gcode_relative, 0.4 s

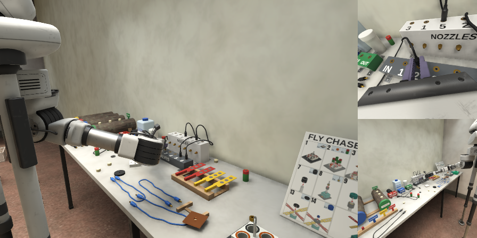R 862 -8 75, 90 9 -43, 10 -99 0, 13. Base. Camera -111 -803 504, 80 56 -22, 57 -82 -4

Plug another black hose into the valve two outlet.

G91 G1 X-0.3 Y0.4 Z-3.0 A-0.3 B0.3 C-0.5 S0.4
